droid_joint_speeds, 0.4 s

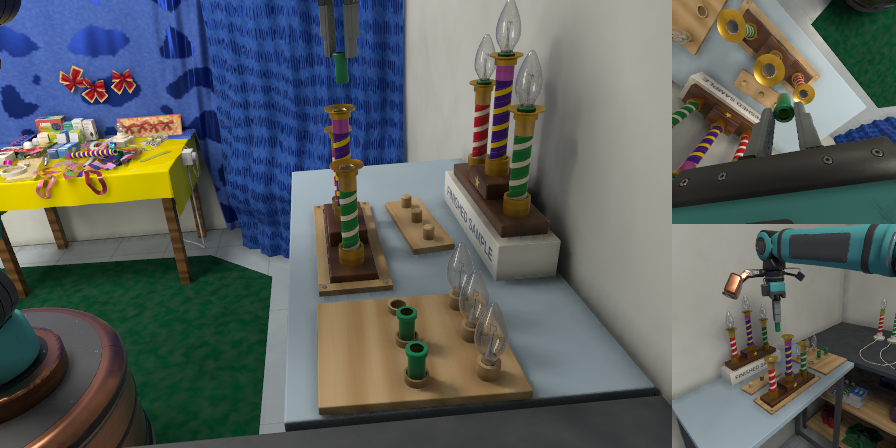R joints 6 17 67 -1 96 -60, 813 -85 315, 0 0 -100, -82 58 0, 25. Camera 739 -896 430, 5 89 -45, 99 -9 -6

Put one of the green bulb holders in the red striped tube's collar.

[-0.10, -0.06, 0.33, 0.00, -0.27, 0.10, 1.00]
